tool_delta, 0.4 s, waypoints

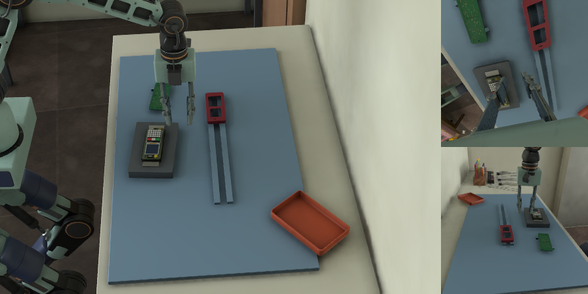R -130 1228 1375, 0 100 -7, 100 0 1, 39. Camera 1319, -2 70 72, 100 2 0

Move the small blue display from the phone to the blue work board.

R430437513501493505500
